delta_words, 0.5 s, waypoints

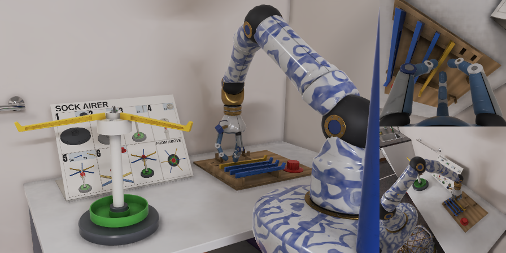R 142 392 1251, 1 100 0, -44 0 90, 23, tips 0 -20 146, 17 10 147, -17 9 146. Base. Camera 1217, 0 22 98, 100 1 0

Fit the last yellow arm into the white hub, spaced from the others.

R down 22 near 1 open 1i500500500m500500500 B500500500
